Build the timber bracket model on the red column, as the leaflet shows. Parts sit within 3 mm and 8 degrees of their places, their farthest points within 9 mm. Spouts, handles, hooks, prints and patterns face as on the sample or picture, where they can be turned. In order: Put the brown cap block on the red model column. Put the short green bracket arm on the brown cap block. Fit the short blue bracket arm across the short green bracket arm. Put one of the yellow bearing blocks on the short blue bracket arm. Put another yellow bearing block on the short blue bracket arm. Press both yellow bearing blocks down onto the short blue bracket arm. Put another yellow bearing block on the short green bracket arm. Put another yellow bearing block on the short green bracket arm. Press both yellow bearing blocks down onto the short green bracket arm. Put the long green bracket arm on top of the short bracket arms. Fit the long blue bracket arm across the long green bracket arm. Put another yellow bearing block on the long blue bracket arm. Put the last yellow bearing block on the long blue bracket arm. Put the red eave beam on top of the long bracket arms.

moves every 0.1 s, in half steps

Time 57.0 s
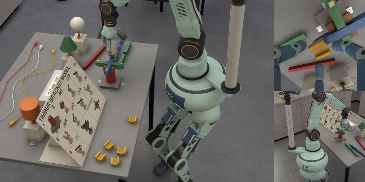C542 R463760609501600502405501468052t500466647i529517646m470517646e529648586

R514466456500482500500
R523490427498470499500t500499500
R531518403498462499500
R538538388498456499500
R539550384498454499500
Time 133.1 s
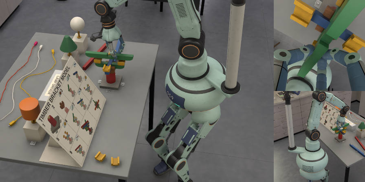C542 R469758595518598487519510598012t500482647i506510643m493510643e528648585

R498504504502496505500
R501506503502496505500
R501508503500498504500
hold
hold
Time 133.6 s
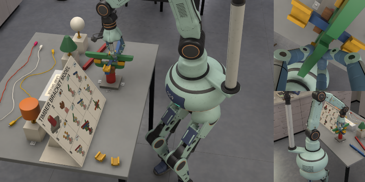C542 R469760596515598488516510598012t500482647i506510643m493510643e528648585

hold
R500504500
R500510500
R500510500
R500508500
R500508500
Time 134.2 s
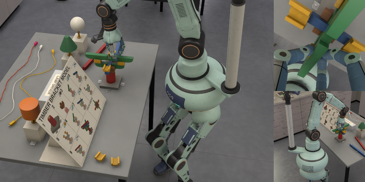C542 R469762596515598488516509598012t500482647i506510643m493510643e527649585

R500508500
R500506500501500498500
hold
hold
hold
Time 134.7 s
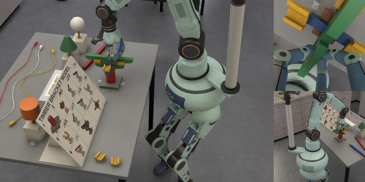C542 R469763596515598488516509598012t500482647i506510643m493510643e526649585

Rt500518491i490490492m511490492
Rt500507496i500496498m501496498
Rt500496499i512503502m489503502
Rt500491500i516506503m485505503
Rt500491500i517506504m483505504
Ri512502503m488502503
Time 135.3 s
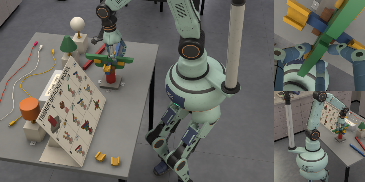C542 R469763596515598488516509598036t500473646i521515646m479514646e526649585

Rt500498500i505499501m495500501
Rt500501500i501498500m499499500
hold
hold
R500486500
R502472501500498500500m501500500
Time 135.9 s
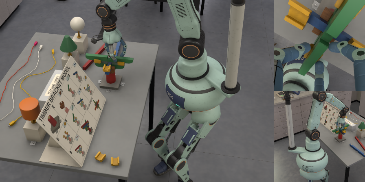C542 R469761596515598488516509598039t500473646i524514647m476514647e527649585

R504458506499494502500
R507454516499488502500t500496500i503502500m497502500
R516468535498474504500
R525490554498458506500
R536512571497444507500
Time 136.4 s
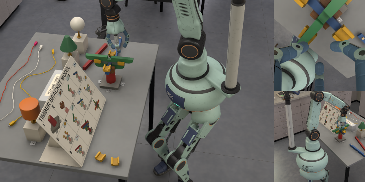C542 R473754605514599490491511599045t500469646i527515647m473516647e534647585

R537530582497436507500
R530540586497432507500
R517542585497432507500
R501544582497432507500
R484544580500430506500
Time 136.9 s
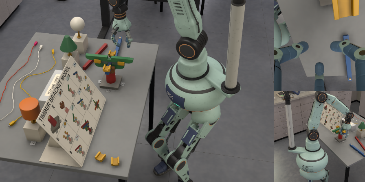C542 R478765628512599493434513574046t500469646i527516647m473516647e528648591

R467544580500430506500
R453546578500432506500
R446552573500434504500
R447558567500438504500
R458562550500452504500
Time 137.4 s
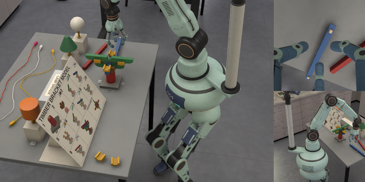C542 R465779648510599498403510523046t500469646i527516647m473516647e511657606

R472560532501470503500
R485544515501484503500
R493530506
R497514501
hold
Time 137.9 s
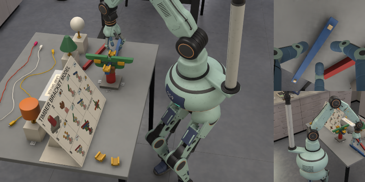C542 R462788651509600499401509512046t500469646i527516647m473516647e504664611

hold
hold
R501504509
R502508522
R502512538
R503518551
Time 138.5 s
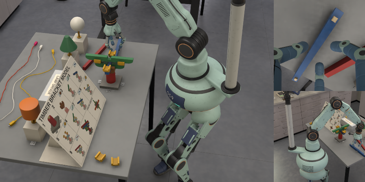C542 R463790657509600499401509512046t500469646i527516647m473516647e503665614

R504524554
R503528546
R501530529
R500532511
R499526502
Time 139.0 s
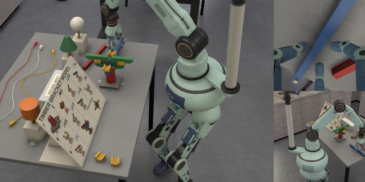C542 R463798665509600499401509513046t500469646i527516647m473516647e499671622

R500518500
hold
R500502500
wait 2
Rt500511500i490494500m511494500
hold
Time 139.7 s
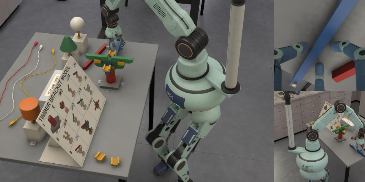C542 R463799665509600499401509513043t500471646i525515647m474515647e498672623

R500502500t500511500i489494500m511493500
Rt500502499i497498498m504498498
Rt500507497i491494495m509494495
Rt500513493i484490490m517490489
Rt500518492i480488488m520487487
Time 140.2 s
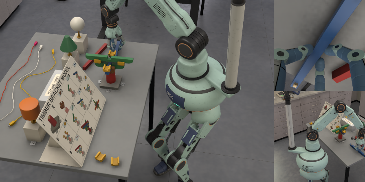C542 R463799665509600499401509513018t500480646i513509644m488509644e498673623

Rt500517492
R502498501t500518491i488488492m510489493
Ri490489492m510489492
R502500501t500517492
R503500499
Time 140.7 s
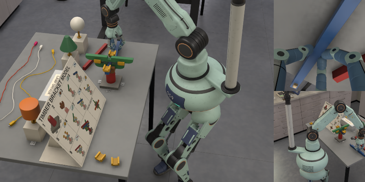C542 R463799665509600499401509513012t500480646i507509642m494509642e498672623

hold
R503500499
hold
hold
hold
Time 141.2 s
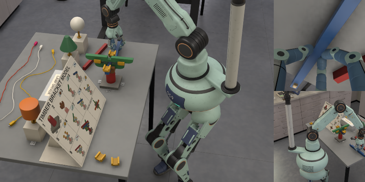C542 R464799665509600499401509513012t500480646i507509642m494509642e499672623

R500488500
R500472500
R500448500
R500424500
R501402498
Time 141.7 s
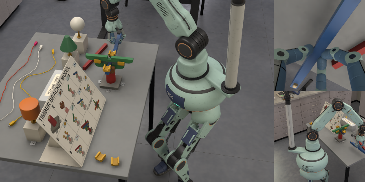C542 R464786665508600499401508513012t500480646i507509642m494509642e503667619

R500388494
R499382480
R498388462
R495402438498502499500
R493420413
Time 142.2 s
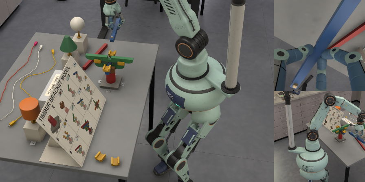C542 R463757654508600499401508513012t500480646i507509642m494509642e516655606

R491448395498502499500
R490466383
R491482380498502499500
R491490380
R489494379497502501500
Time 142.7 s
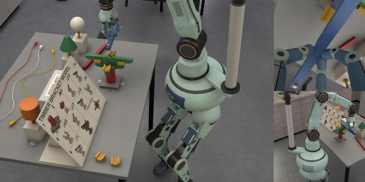C542 R461750623508600499401508515012t500480646i507509642m494509642e526649591

R490496381
R492500393497502501500
R492502408
R494508430496502498500
R495514450
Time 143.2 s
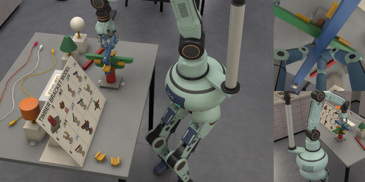C542 R459750598508600498402509516012t500480646i507509642m494509642e530648584

R495518474
R499518493
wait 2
R500500500
hold
R500502500
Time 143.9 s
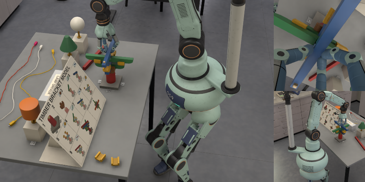C542 R459753596508600497402509516012t500480646i507509642m494509642e529648584

R498506499
R498510499501502498500
R499510497
R498508499
hold
